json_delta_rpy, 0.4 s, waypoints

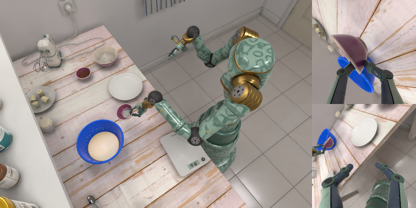R 396 -122 184, 59 45 -67, 10 -86 -50, 36, tips 0 -24 96, 0 23 97. L 516 234 122, 62 20 -76, -78 26 -57, 0, tips 0 2 94, 0 -5 97. Camera 307 690 1049, 10 -50 -86, -98 -20 0

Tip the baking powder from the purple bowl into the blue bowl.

{"right": {"position": {"x": -0.3, "y": 0.1, "z": 0.1}, "thumb": {"thumb_x": 0.0, "thumb_y": 0.7, "thumb_z": 0.1}, "index": {"index_x": 0.0, "index_y": -0.4, "index_z": -0.5}}, "left": {"position": {"x": 33.3, "y": 47.8, "z": 44.1}, "rotation": {"roll": -5.1, "pitch": 2.9, "yaw": 13.0}, "thumb": {"thumb_x": 0.0, "thumb_y": -22.0, "thumb_z": -18.0}, "index": {"index_x": 0.0, "index_y": 37.1, "index_z": -46.1}}}
